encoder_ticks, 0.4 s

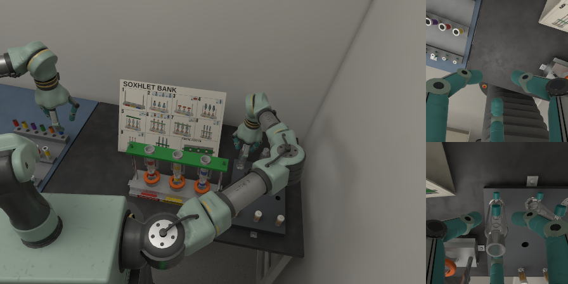R joints 98 59 -108 74 -112 96 -66, 530 -483 127, 0 0 -100, -64 -77 0, 46, tips 0 -31 147, 26 15 147, -26 15 147. L joints 112 34 -100 98 -107 109 -22, 497 158 269, 0 0 -100, 64 -77 0, 44, tips 0 30 147, 26 -15 147, -26 -15 147. Torso joints 342. Base. Camera -226 -254 1008, 67 -9 -74, -2 -99 10
3168,2722,816,2887,775,3144,1295,46,0,-31,147,26,15,147,-26,15,147,3318,2433,913,3169,829,3286,1798,44,0,30,147,26,-15,147,-26,-15,147,342,0,0,2048

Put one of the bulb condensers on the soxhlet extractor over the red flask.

3160,2722,819,2889,776,3135,1300,40,0,-27,147,22,13,147,-22,12,147,3318,2433,913,3169,829,3286,1798,44,0,30,147,26,-15,147,-26,-15,147,342,0,0,2048
